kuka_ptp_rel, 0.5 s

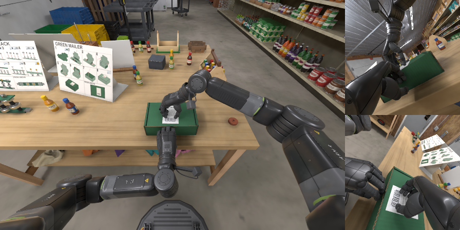R joints 75 25 -73 88 86 -63 -21, 490 8 930, 1 0 -100, 20 98 1, 30, tips 15 25 124, 21 69 125, 4 69 125, -12 70 122, -27 72 109. L joints 32 20 -83 119 -50 -90 83, 413 3 880, 72 -3 -69, -69 -5 -72, 16, tips 15 -31 125, 21 -63 125, 4 -61 125, -13 -63 122, -28 -64 110. Torso joints 293. Base. Head 0 46. Camera 91 -1 1382, 67 0 -75, 0 -100 0

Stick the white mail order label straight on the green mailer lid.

R: PTP_REL {A1 -0.61, A2 1.76, A3 -0.24, A4 5.03, A5 -1.66, A6 0.27, A7 3.61}
R: GRIP(30.7)
L: GRIP(18.2)
L: SET_middle({middle_x 0.5, middle_y -1.4, middle_z 0.8})
